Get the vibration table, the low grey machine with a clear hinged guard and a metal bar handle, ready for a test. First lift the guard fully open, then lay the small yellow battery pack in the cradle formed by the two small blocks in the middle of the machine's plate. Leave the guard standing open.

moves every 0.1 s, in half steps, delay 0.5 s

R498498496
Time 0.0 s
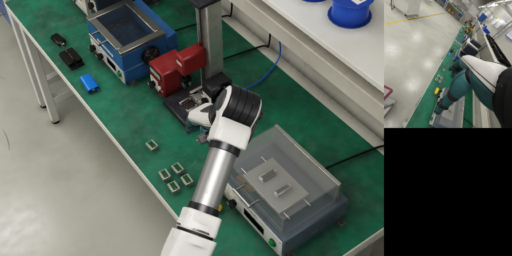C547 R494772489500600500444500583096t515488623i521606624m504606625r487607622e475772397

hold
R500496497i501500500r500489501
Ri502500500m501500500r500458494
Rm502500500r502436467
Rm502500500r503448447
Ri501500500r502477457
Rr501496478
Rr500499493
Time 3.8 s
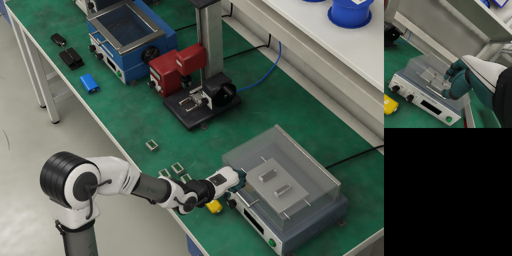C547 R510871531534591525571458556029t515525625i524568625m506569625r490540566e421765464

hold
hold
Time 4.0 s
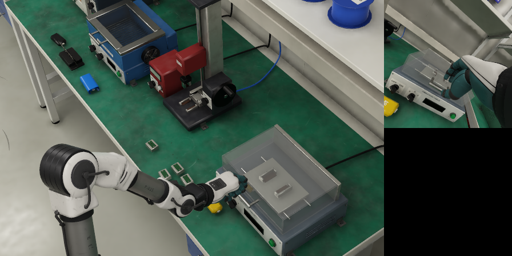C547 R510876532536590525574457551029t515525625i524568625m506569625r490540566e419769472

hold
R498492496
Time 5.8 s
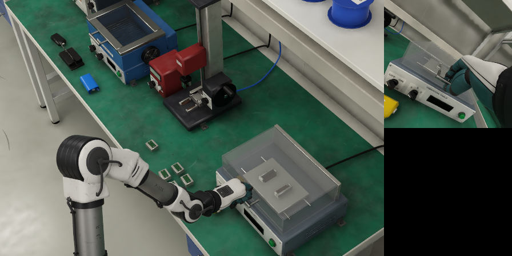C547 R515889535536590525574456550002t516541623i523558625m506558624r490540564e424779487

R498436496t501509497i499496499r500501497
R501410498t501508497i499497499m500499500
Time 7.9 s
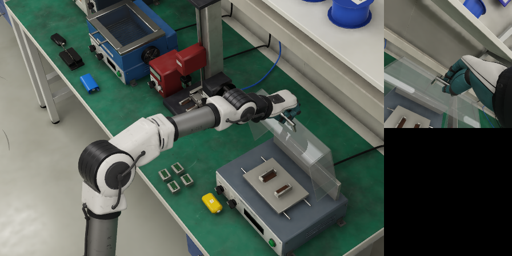C547 R550824559526595517579469554006t515535625i524556625m506556625r490540566e441772475

R518494510t500504500
hold
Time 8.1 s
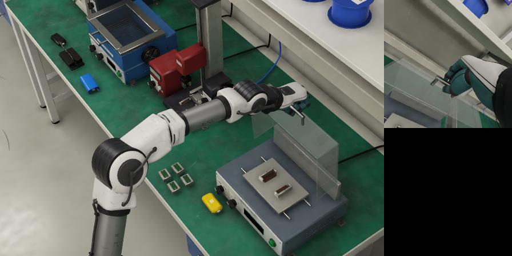C547 R556823563525595516579470554006t515535625i524556625m506556625r490540566e447775479

hold
Rt501506499
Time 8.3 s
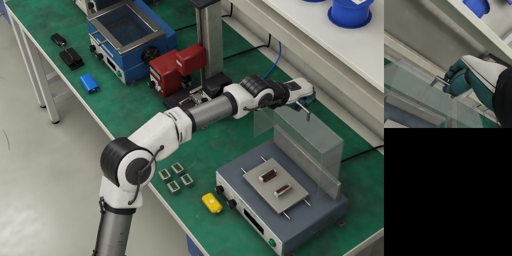C547 R560822566525595517579470554005t515536624i524556625m506556625r490540566e451778482

Rt501500498i500506500m500507500
R495496493t501491498i500513500m500514500
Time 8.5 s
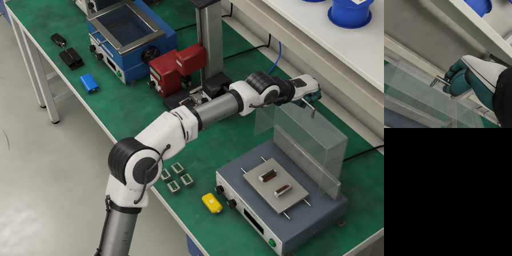C547 R564821568525595517579470554005t515536624i524556625m506556625r490540566e454781484

R492496491t501489498
hold
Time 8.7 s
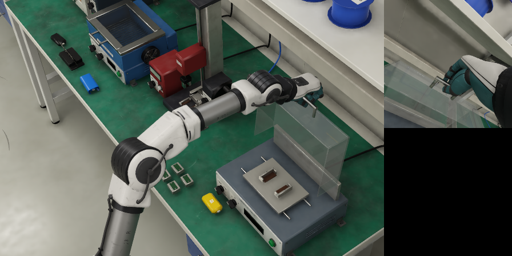C547 R564821569526595517579469554006t514535625i524556625m506556625r490540566e455782484

R497496495t500495501
hold
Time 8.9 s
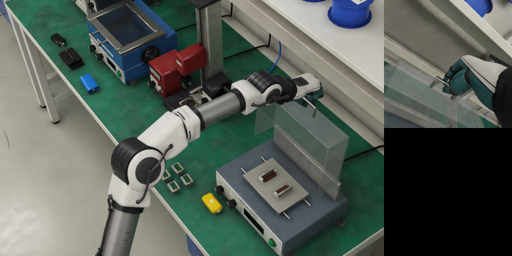C547 R564821569526595517579469554006t515535625i524556625m506556625r490540566e455781484

R498494496
hold
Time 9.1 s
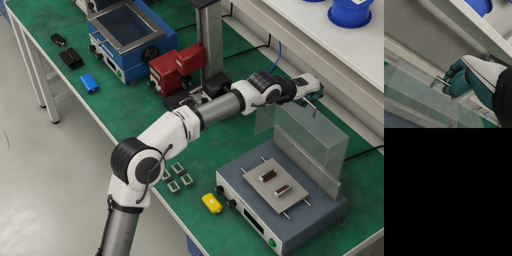C547 R564821568526595517579469554019t515531624i524565625m506565625r490540566e455781484

R497488495
R489466491
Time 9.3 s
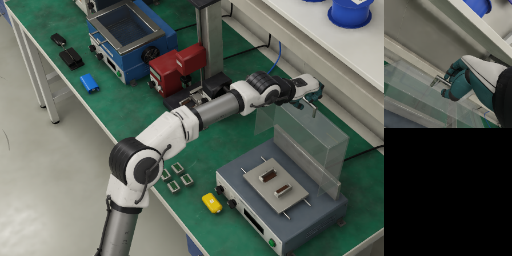C547 R564821568526595517579469554029t516525623i524569625m506569625r490540566e454781484

R477446484502502501500t500494500i500506500m500506500
R451448475502510501500t500483500i500518500m500518500
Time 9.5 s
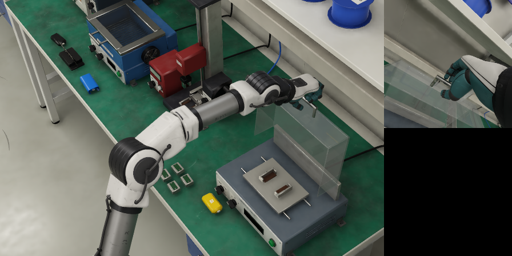C547 R563821568526595517579469554031t515523624i524569625m506570625r490540566e454780484

R426468467502520504500t500471500i500529500m500528500
R407492464501526506500i500525500m500525500
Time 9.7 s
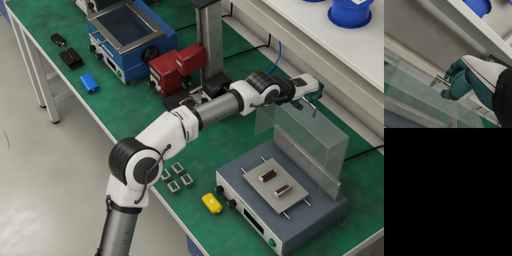C547 R563821568526595517579469554031t515523624i524569625m506570625r490540566e454780484

R401508462501532508500t500484499
R402522465501536508500
